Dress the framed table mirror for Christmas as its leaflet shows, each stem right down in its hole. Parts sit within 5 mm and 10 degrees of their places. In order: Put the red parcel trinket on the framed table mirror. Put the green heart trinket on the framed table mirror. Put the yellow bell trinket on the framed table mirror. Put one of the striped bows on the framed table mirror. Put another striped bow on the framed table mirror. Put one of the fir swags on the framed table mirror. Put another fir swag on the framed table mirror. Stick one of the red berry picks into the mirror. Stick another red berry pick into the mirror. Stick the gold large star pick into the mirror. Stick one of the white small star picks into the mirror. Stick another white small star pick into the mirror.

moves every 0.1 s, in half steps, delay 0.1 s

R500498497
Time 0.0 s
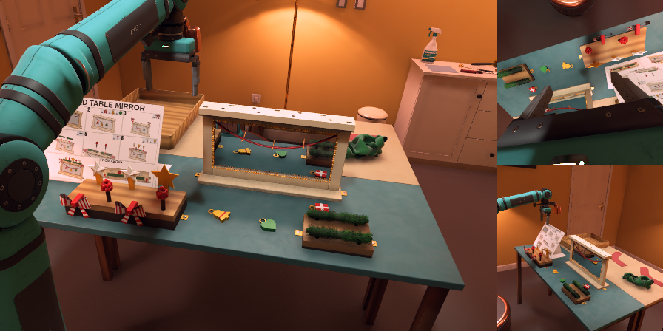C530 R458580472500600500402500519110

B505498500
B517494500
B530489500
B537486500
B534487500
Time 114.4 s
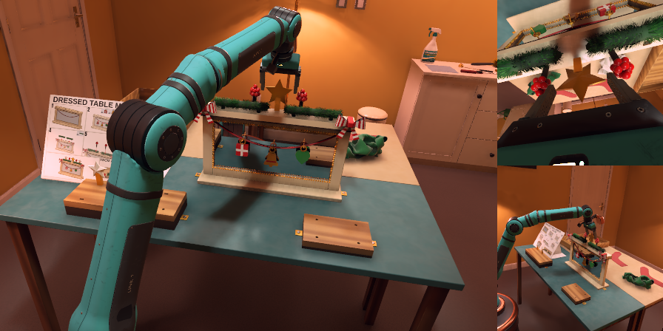C530 R532598542506593537401500516096

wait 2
R495476489
R491456479
R468450459498502499500
R441466445496504499500
R414492435493506500500
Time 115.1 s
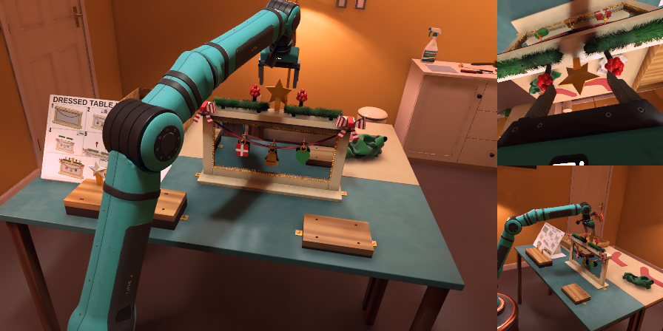C530 R527591536506593536401500517096

R396516432493506500500
R388536436493506500500
R386544440494504498484
R385548447496504499500
R383550450496502499500
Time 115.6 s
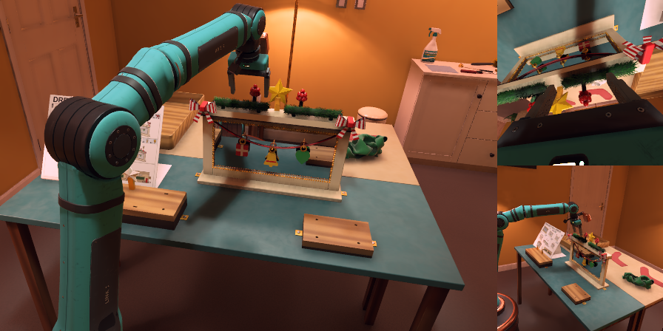C530 R499600521509595531402502521080

R381552456
R380552460
R381552463
R383552464502498501500
R383554460
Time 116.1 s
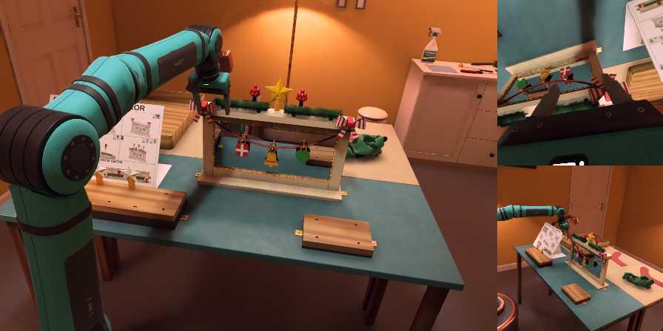C530 R472613513509595531402503521080

R384556458502498501500
R386558457502498501500
R387560458
R387560458503496502500
R387562458504496501500
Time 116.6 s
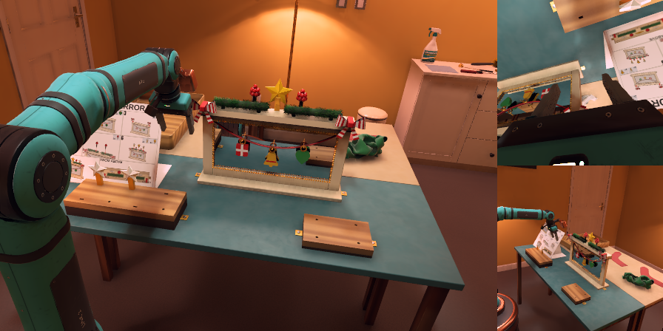C530 R449626505509594532402503520080

R387562458504496501500
R389562459506496502500
R392564461505494504500
R397564465505494504500
R417562475505496504500
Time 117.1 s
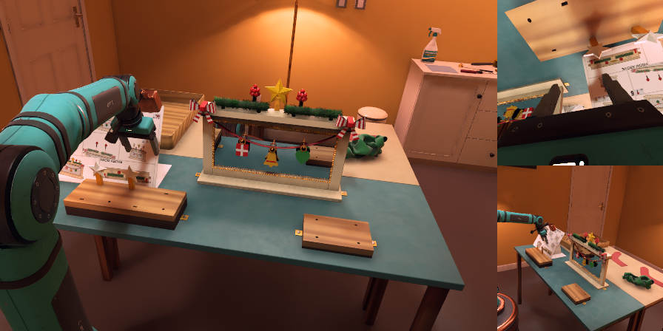C530 R423641496507593536401502516080

R442554485
R470534493503498502500
hold
hold
hold
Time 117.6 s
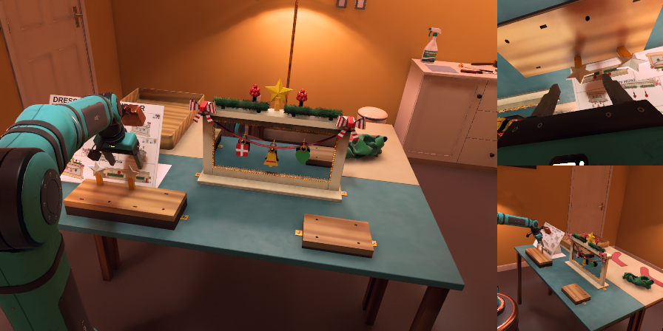C530 R415649495506592538401500515080

hold
hold
R501498498
R503498500
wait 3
R500512503
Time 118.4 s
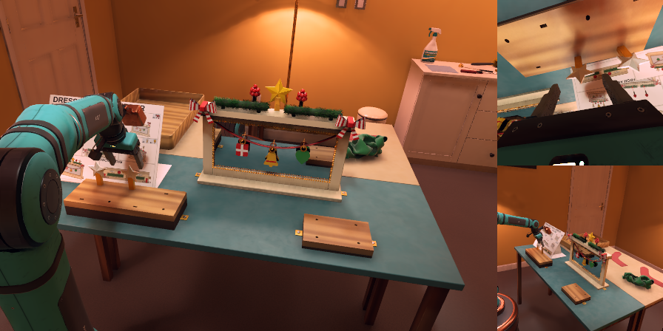C530 R416649495506592538401500515080

R501526508
R502538514497500500500
R502538514
R502532511
R501524508
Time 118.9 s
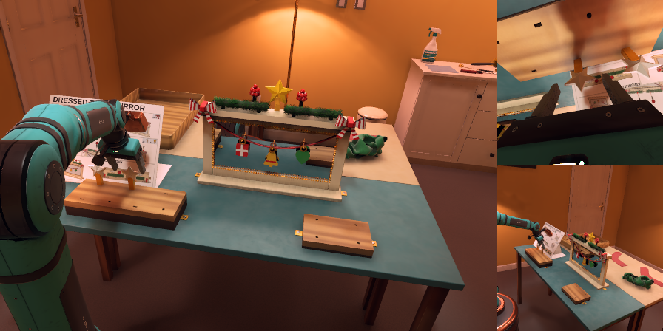C530 R416657498505593537401500515080

R502514504
hold
hold
hold
R501498498500500500460
R501498498500500500460
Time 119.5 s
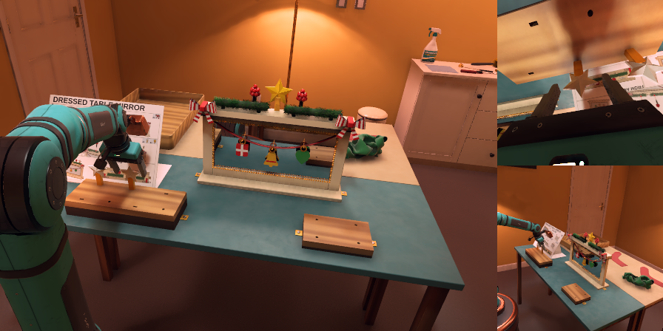C530 R416658499506593537401500515076

R501498498500500500460
R500498497502500501490
R500498497502500501490
R500498497500500500490
hold
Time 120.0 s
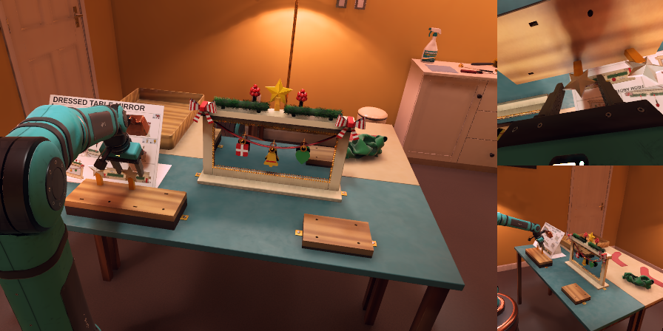C530 R416658499505593538401499515061

hold
hold
hold
R501474498
R503452500
R516430505501500498500
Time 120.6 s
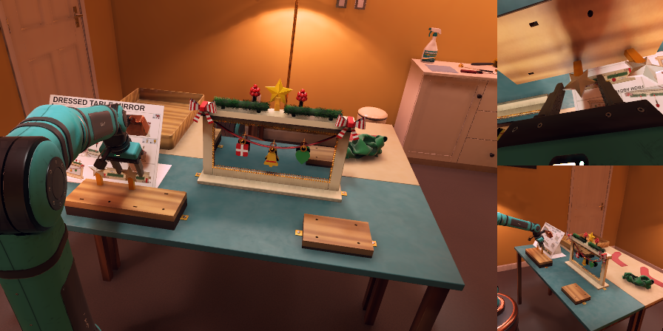C530 R416656499505593537401500515061

R532422511
R560418519501502498500
R580414526502502497500
R596416528
R601420528502502494500
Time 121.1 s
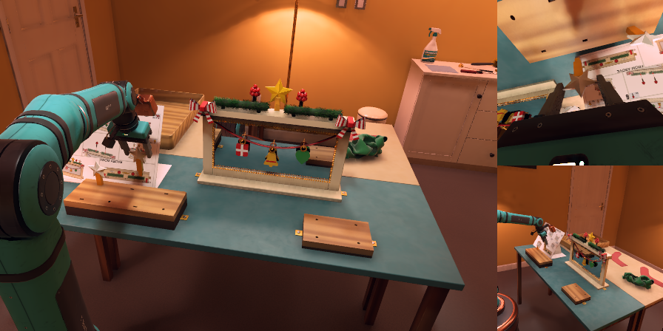C530 R428639503507592538401501515061

R604422526
R604424526502502494500
R607424523502502494500
R607426523502502494500
R608426524502502494500
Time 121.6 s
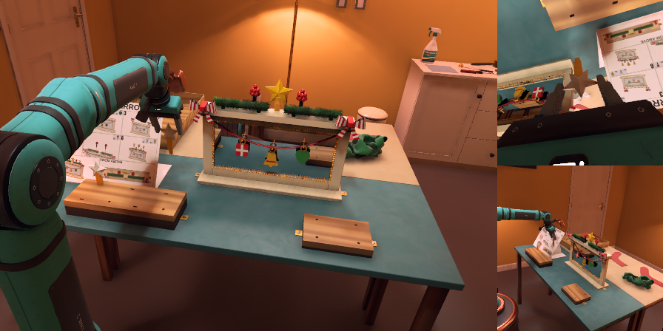C530 R454619509510592539401504517061

R609428527503500492500
R609428527503500492500
R609430527503502492500
R608430529505502494500
R608430529505502494500
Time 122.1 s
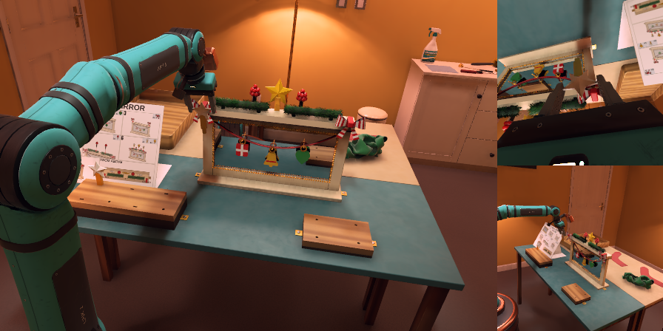C530 R480604515515590540402508517061

R608428529506502492500
R607430530506502492500
R605430532507500493500
R606430535509500494500
R609430534510500493500
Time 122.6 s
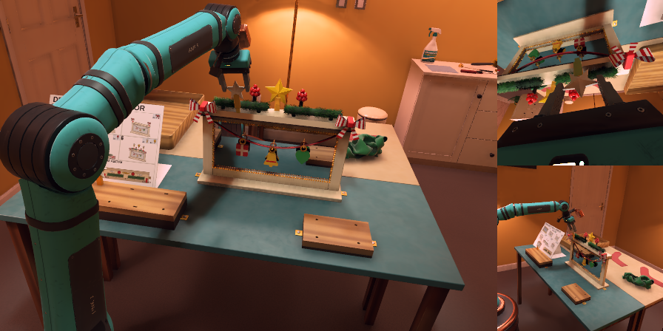C530 R502589522519588544402512518061

R610430532510500493500
R610432532510500493500
R610438532510500493500
R613448532509500494500
R617458530508500496500
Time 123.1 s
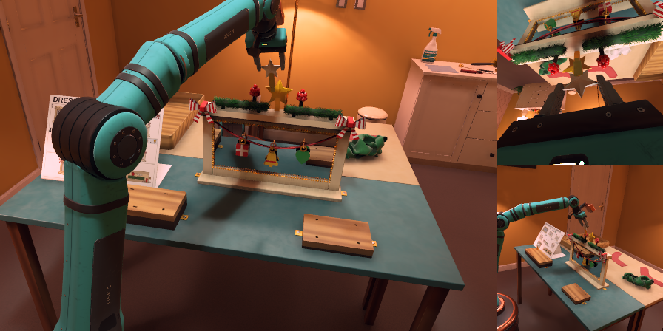C530 R528574530523583550403515519061

R619478530503500500500
R619500527498498503500
R614532523490498510500
R604556516487498515500
R590578508482498519500
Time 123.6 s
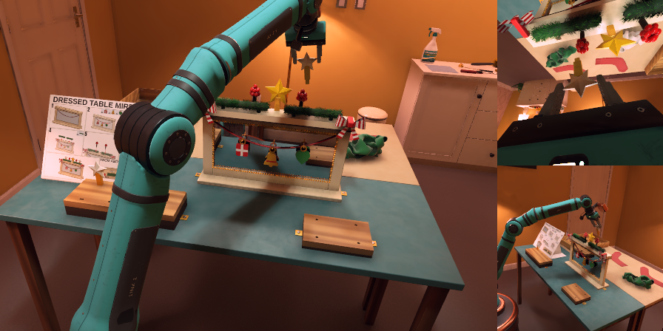C530 R556574536519585549402512518061

R574588504480498520500
R553584499483498517500
R531570498486498512500
R514538495493498507500
R502514497
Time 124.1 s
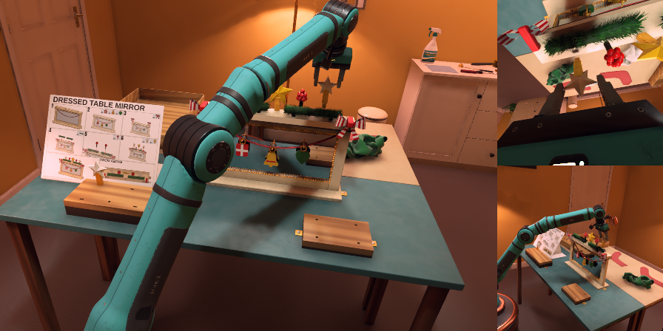C530 R570593536507592538401501515061

hold
hold
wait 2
R497496498
R494496498
hold
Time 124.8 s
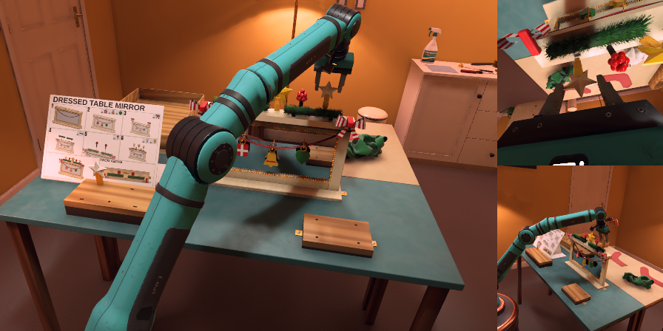C530 R570594536506592538401500515061

hold
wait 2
R497500498
R498504496498500499500
R498512496
R497516498
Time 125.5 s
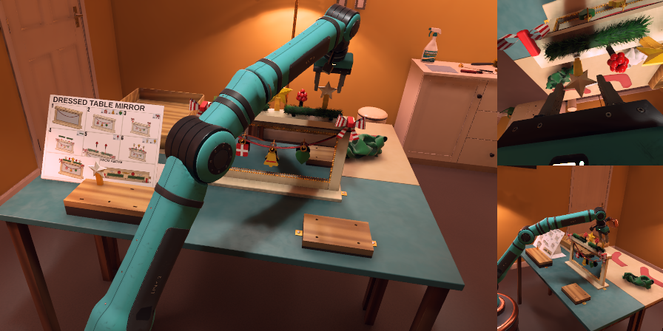C530 R570595536506593537401500515061

R497520498
R497522498
R497520498
R497516498
R497508498
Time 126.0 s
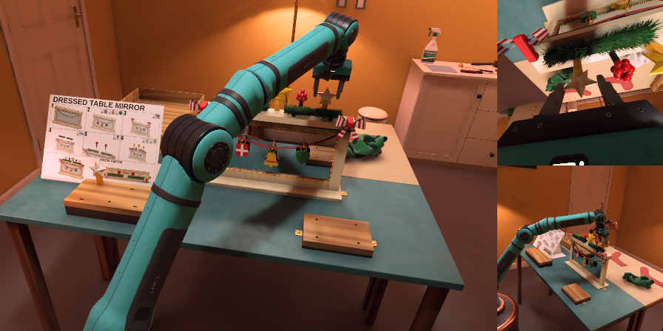C530 R570600536506593537401501515061

hold
hold
hold
R498498499500500500513
hold
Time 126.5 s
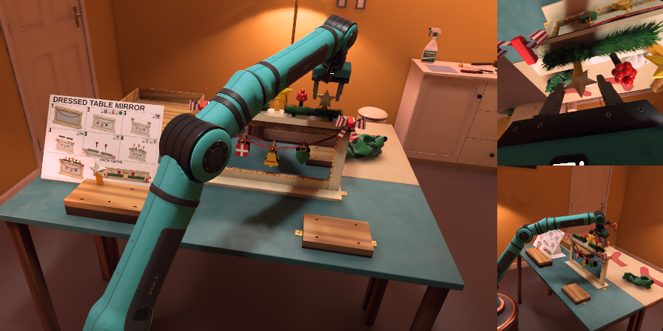C530 R570601536506593537401500515073

hold
R497496498
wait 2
R495476489
R490454480
R470436466
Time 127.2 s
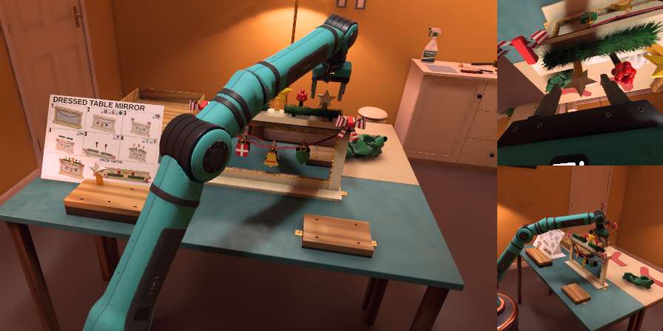C530 R569596534506593537401500515074

R445436460499502502500
R414446455
R391458453499502502500
R375476454
R370488458497502500500
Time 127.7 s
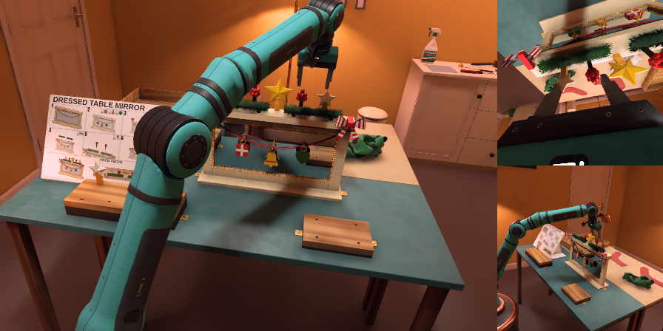C530 R550587526506593536401500516074

R369504462496502502500
R370512468496502502506
R371522473
R370528478497502500500
R371536481496502499500
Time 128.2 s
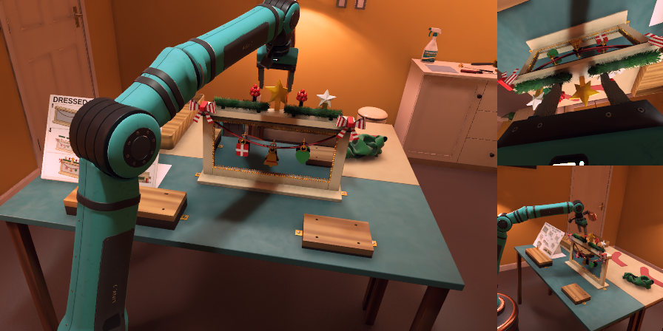C530 R521591519506594534402500517074

R373540485
R373544487497500500500
R375544486497500500500
R375546486
R376546484498500499500
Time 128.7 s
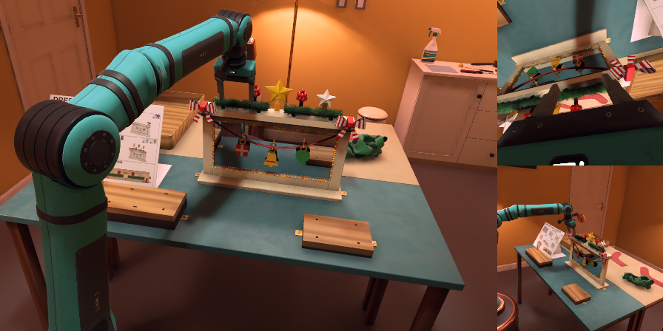C530 R492602517507595531402501518080

R375548481
R376546480
R376544477
R377546475
R378546474
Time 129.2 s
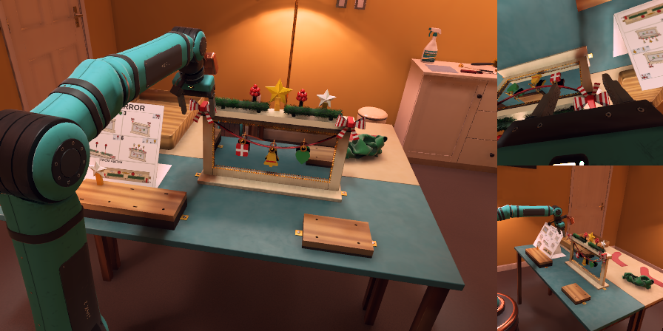C530 R463613513508595531402502518080

R378546474502498501500
R379546472
R378548471
R379548472502500501500
R378548474503498502500
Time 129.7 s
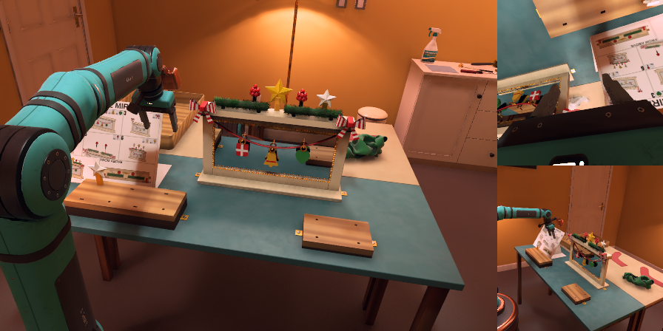C530 R435625507508594532402502518080

R380548475504498501500
R380550475
R379552477503498502500
R382552476505498504500
R384552476
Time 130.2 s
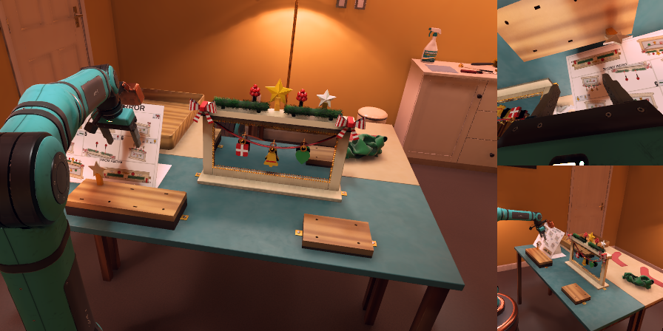C530 R407637502507593535401501517080

R389552476506498502500
R408552483
R433546491503498502500
R464530496
hold
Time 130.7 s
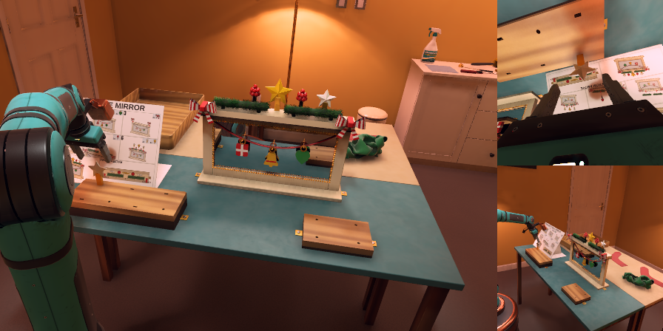C530 R388648499506592538401500516080

hold
hold
hold
hold
R504498498
R507498497
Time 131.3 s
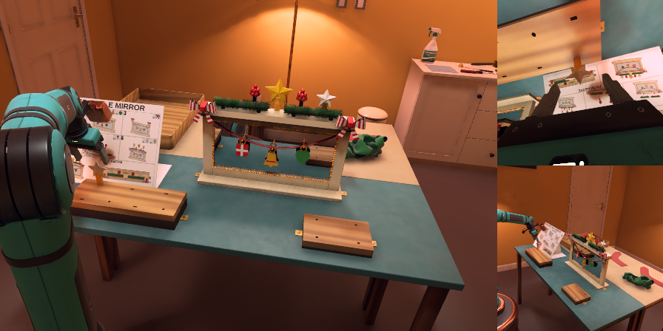C530 R388649499506592538401500516080

hold
hold
hold
R499510504
R500524510500498500500
R502536514
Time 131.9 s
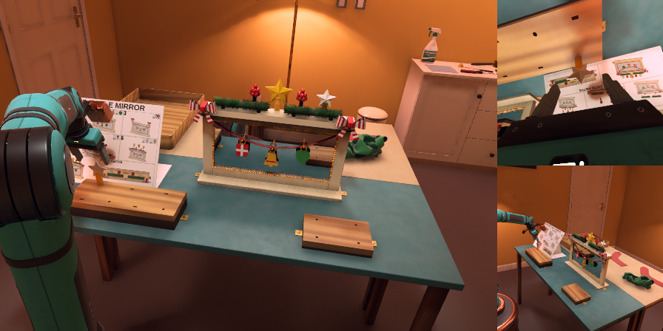C530 R388650499506592538401500516080

R504538515
R503532512
R501524508
R502514504
hold
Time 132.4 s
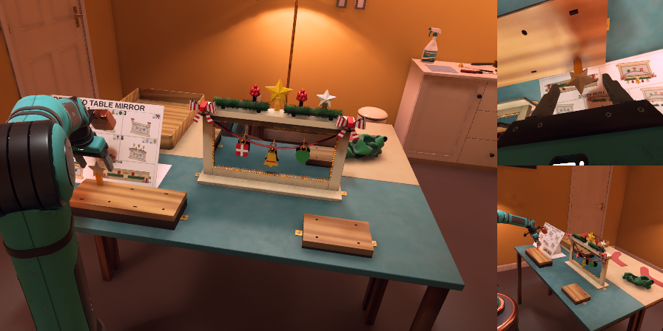C530 R389658503505593537401500515080

hold
hold
R500496497503500500460
R500498497500500500460
R501498498500500500460
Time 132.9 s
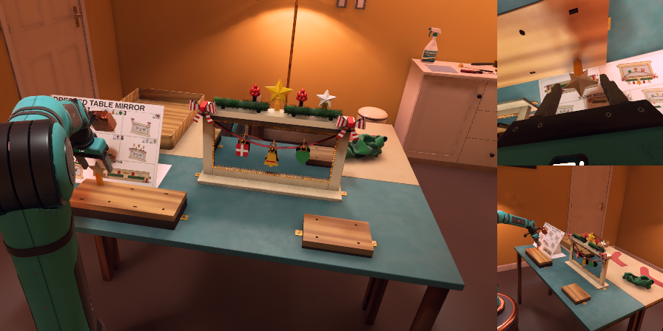C530 R389658503506592538401500515061

R501498498500500500490
R501498498500500500490
R501498498500500500490
R501498498
hold
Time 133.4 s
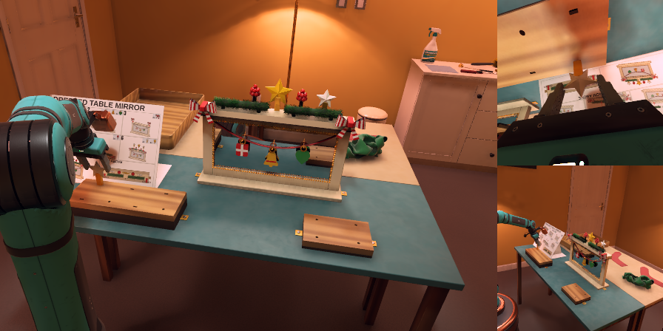C530 R389658503506592538401500515061

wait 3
R501474498
R503450500
R514426508
R530416517
R554410531
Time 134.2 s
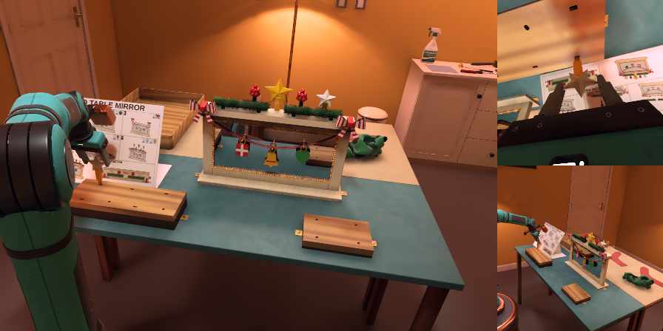C530 R390649504506592538401500515061

R574408544503500500500
R587410550504500498500
R591414551
R594414551504500498500
R596416552505500496500
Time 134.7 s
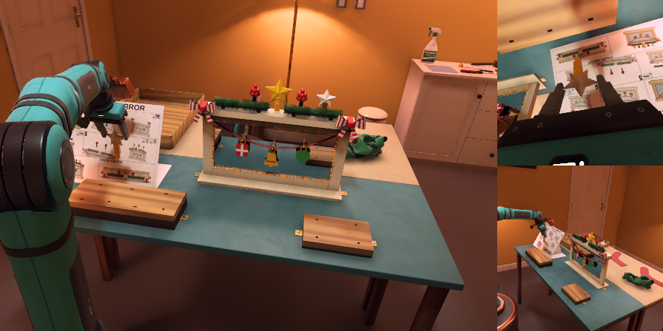C530 R408629514506592539401500514061

R599416551505500496500
R596418555505500496500
R597422558507500497500
R595424559508500496500
R597428560
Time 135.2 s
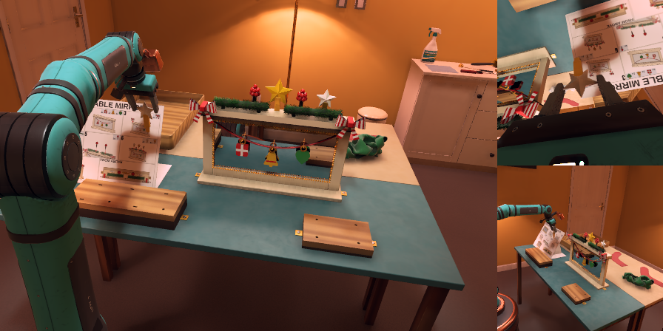C530 R430611527507590542401501514061

R598430563505500496500
R598434569506500499500
R601440568506500499500
R606446565
R611454558503500500500
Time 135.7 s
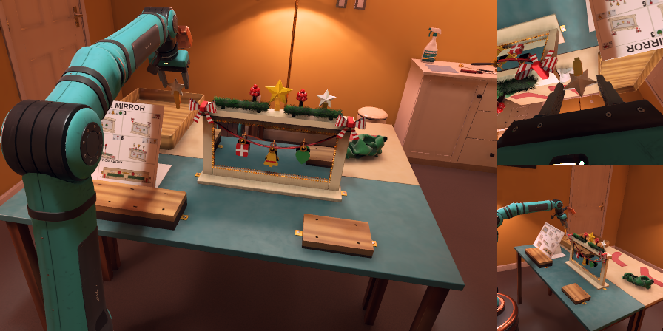C530 R455595544508589545401502514061

R616462547500500500500
R623472535497500500500
R625484514493502503500
R624498496490502503500
R601514484488502503500
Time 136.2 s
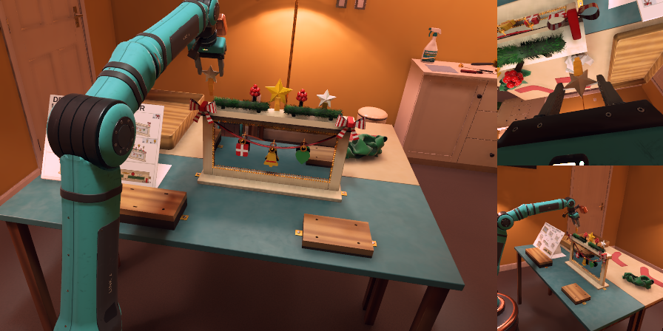C530 R481590551506590543401500514061

R571522480490500503500
R537520487
R514506491498500499500
hold
hold
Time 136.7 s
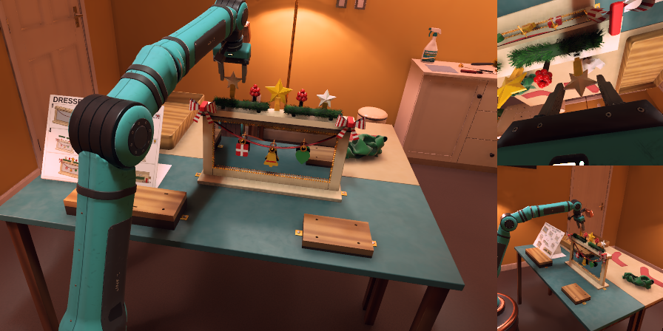C530 R494593548505592538401500514061

hold
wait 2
R497498498
R494498498
hold
hold
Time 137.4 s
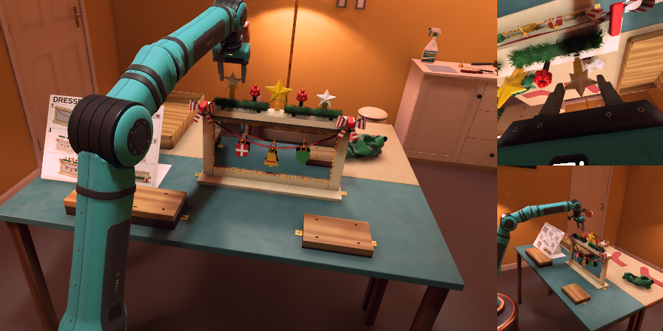C530 R493594548505592538401500514061

hold
R500500497
R500504497499502502500
R500512497
R500516497
R500520497
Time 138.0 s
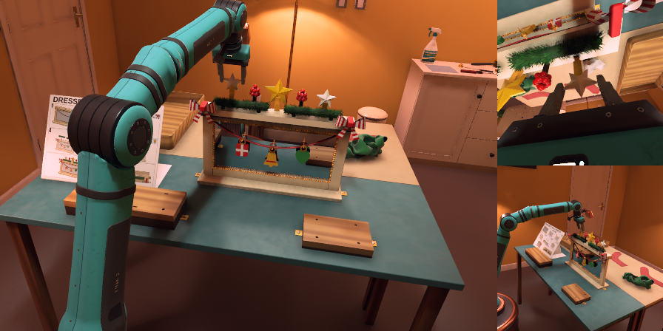C530 R493596548505593538401499515061

R500522497
R498522499
R498518499
R498508499
hold
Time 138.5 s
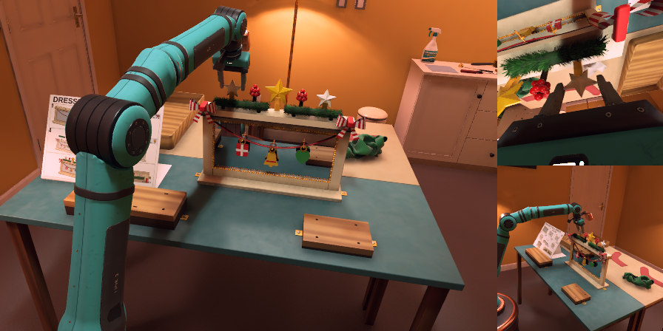C530 R493601548505592538401499515061

hold
hold
R497498498498500499513
hold
hold
R500498497
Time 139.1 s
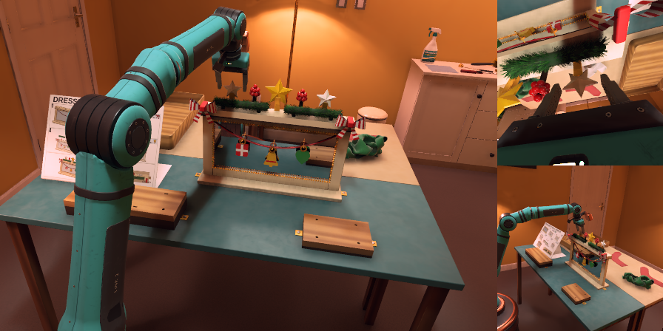C530 R493601548505593537401500515074

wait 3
R497478490
R497458480
R497438466
R501434451
R504442426
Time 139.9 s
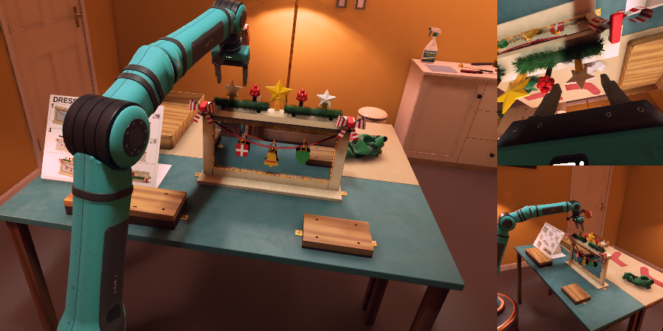C530 R493592543505593537401500515074

R509452403
R512460388
R512466391
R512476408
R507482429
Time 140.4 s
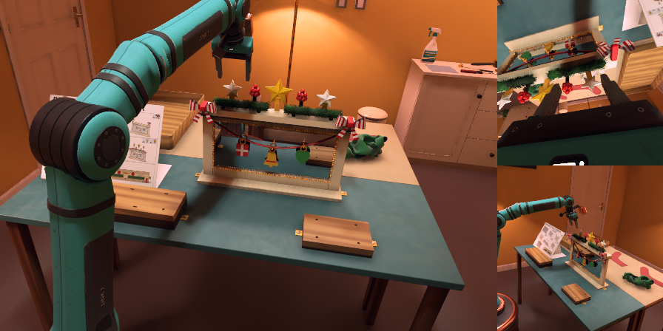C530 R496583518505593537401500515074

R505488459500500497500
hold
hold
R497498498
hold
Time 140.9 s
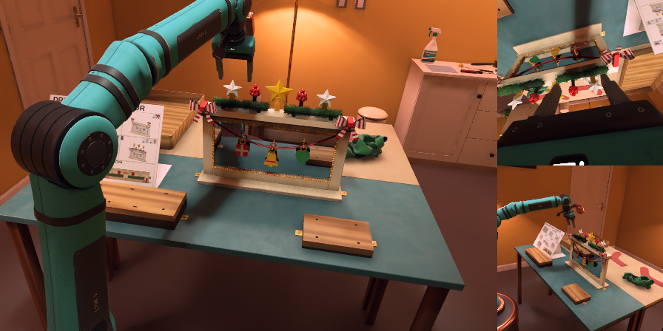C530 R496582515506593537401501515074

hold
hold
hold
hold
hold
